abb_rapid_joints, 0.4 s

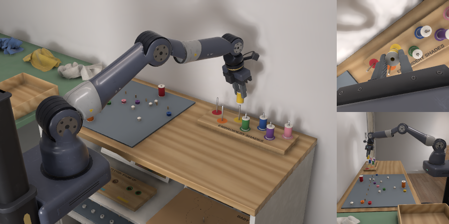R joints 19 72 24 0 68 0, 747 -242 142, 25 -9 -96, -33 -94 0, 27. Torso joints 534. Base. Camera -700 -991 1009, 69 52 -51, 59 -80 -3
MoveAbsJ [19.4,72.5,24.4,-0.2,67.8,-0.3], vmax, fine, tool0;
g_MoveTo 27.3;
Set_torso [534.4];
Set_base [0.0,0.0,0.0];

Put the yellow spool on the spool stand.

MoveAbsJ [19.5,73.1,25.3,-0.2,66.3,-0.4], vmax, fine, tool0;
g_MoveTo 24.2;
Set_base [0.1,-0.1,0.0];
